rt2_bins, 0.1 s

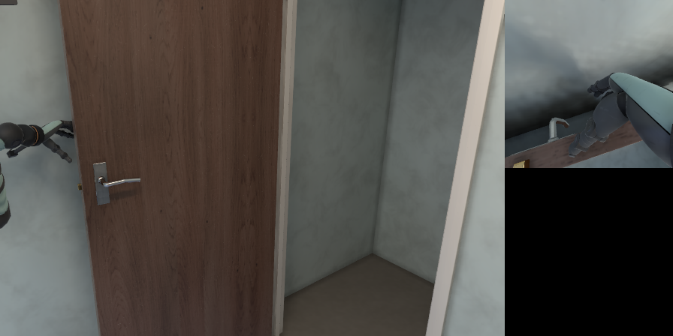R 365 498 1128, 74 -4 -67, 47 74 48, 96, tips 15 -12 123, 26 105 124, 5 106 125, -16 106 122, -40 102 103. Base. Camera -143 -1021 1614, 61 71 -35, 76 -65 1

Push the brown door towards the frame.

0 127 121 128 128 128 128 0 128 128 128 128 128 128 128 128 128 128 128 128 128 128 128 128 128 128
